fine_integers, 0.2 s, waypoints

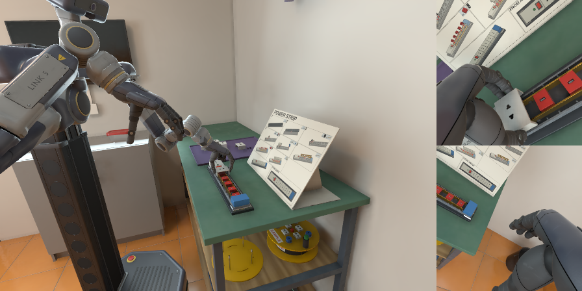R 321 -261 313, 0 0 -100, 98 17 0, 96, tips 15 -12 123, 21 106 124, 4 106 125, -13 107 122, -28 104 102. L 479 82 50, -1 2 -100, -97 -25 0, 49, tips 15 -13 124, 23 -78 125, 6 -78 125, -10 -42 56, -22 -42 51. Base. Camera 484 -765 454, -2 95 -33, 100 0 -6
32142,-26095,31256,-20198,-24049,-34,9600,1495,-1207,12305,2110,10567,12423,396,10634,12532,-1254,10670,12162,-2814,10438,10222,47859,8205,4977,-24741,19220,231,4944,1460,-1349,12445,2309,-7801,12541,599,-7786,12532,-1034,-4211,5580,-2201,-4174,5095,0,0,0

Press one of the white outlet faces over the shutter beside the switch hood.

32146,-26111,31251,-20200,-24050,-21,9600,1492,-1200,12307,2112,10562,12425,393,10631,12533,-1256,10666,12164,-2815,10434,10224,47837,8195,4522,-24737,19270,200,3462,1804,-5545,11148,2147,-5602,12039,543,-5498,11814,-1055,-4231,5561,-2158,-4174,5084,-4,6,2
